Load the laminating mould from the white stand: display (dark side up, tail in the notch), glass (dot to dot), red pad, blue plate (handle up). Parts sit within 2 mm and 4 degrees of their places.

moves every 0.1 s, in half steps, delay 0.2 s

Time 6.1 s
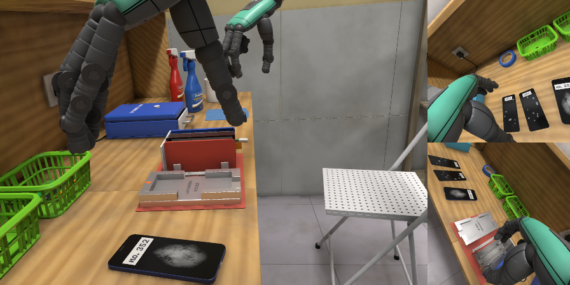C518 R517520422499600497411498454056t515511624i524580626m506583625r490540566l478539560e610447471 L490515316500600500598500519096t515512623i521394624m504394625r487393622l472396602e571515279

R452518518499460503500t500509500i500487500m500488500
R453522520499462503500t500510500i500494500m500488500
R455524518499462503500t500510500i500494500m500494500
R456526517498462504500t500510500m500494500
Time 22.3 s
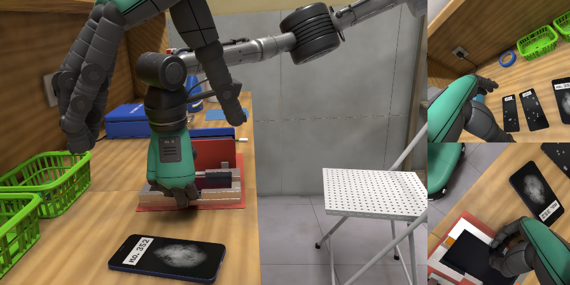C518 R484566388503575567497567426013t515533625i524560625m507560625r490541564l478539559e547506423 L490515316500600500598500519096t515512623i521394624m504394625r487393622l472396602e571515279

R502498496491498501500r500499501
R499498496
R499500498497500499500
hold
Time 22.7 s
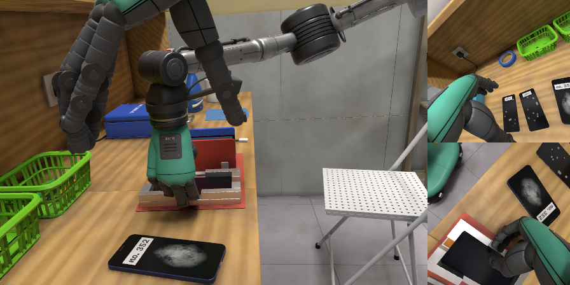C518 R485566387502579562498562421013t515533625i524560625m507560625r490540566l478539559e548507425 L490515316500600500598500519096t515512623i521394624m504394625r487393622l472396602e571515279

hold
R501480502496500501500t500503500i500497500m500497500
R501460502491500501500t500505498i500498499m500498499
R501440509479500502500t500503500i500498500m500498500
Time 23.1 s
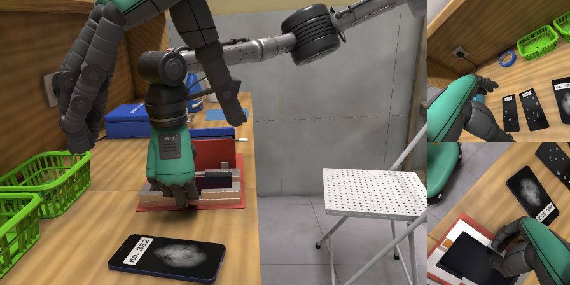C518 R484566387503579561498561421012t515533625i524560625m507560625r490540566l478539559e548507425 L490515316500600500598500519096t515512623i521394624m504394625r487393622l472396602e571515279

R502428518469500501500i500499500
R504430541465500502500
R507442560462500501500
R509464578462500501500e545490578
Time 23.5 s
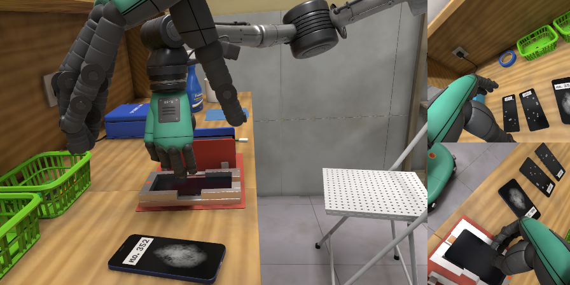C518 R485555388502587549497549413007t515536624i524558625m507558625r490540566l478539559e550505433 L490515315500600500598500519096t515512623i521394624m504394625r487393622l472396602e571515279

R510484590462500501500
R509498593462500501500
R511506591462502501500
R510508587462502501500
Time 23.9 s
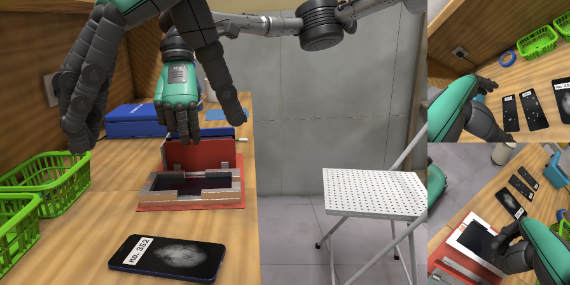C518 R486547405500598520497520402006t515536625i524557625m507558626r490540566l478539559e559503449 L490515316500600500598500519096t515512623i521394624m504394625r487393622l472396602e571515279

R509508581467500501500
R507506565474500501500
R505504547481500501500
R503502522
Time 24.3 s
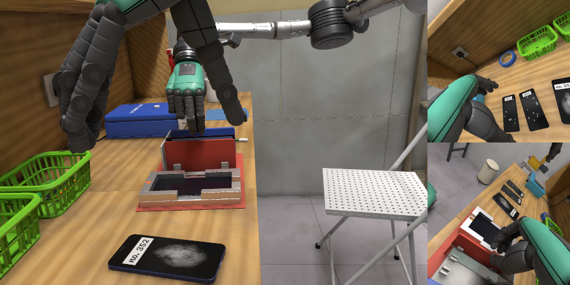C518 R488549422499600494496494400006t515536625i524557625m507558626r490540566l478539559e568503457 L490515316500600500598500519096t515512623i521394624m504394625r487393622l472396602e571515279

R502502506
R500500500500500500500
hold
R500502500
R501512502
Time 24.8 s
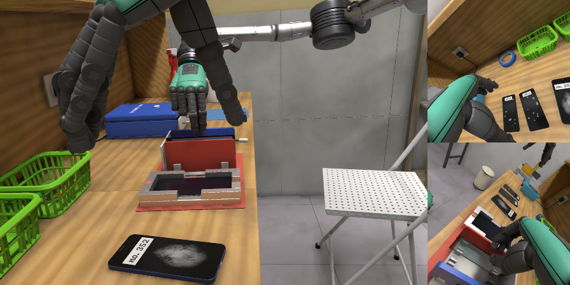C518 R489549426498599488496488401006t515536625i524557625m506558626r490540566l478539559e569504458 L490515316500600500598500519096t515512623i521394624m504394625r487393622l472396602e571515279

R501524502499500498500
R500528500
R500524500
R503512501
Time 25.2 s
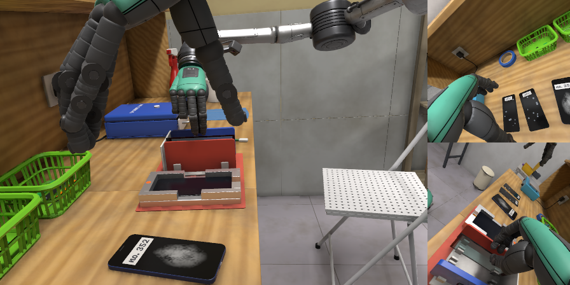C518 R489552426498599487496487401006t515536625i524557625m506558626r490540566l478539559e569505458 L490515316500600500598500519096t515512623i521394624m504394625r487393622l472396602e571515279

hold
R500498500
hold
Rt500504500i500498500m500497500
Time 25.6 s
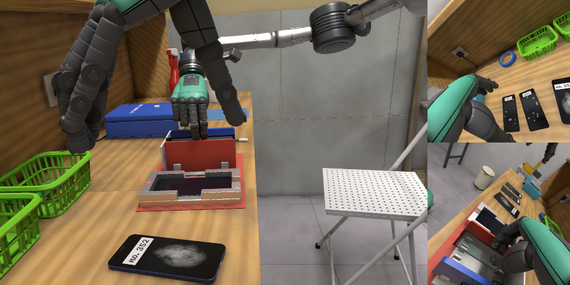C518 R489555427499599487496487401006t515536625i524557625m506558626r490540566l478539559e569506457 L490515316500600500598500519096t515512623i521394624m504394625r487393622l472396602e571515279

R500502500t500506500i500495500m500494500
Rt500506500
Ri500495500m500495500
Rt500507497i499499499m500498498
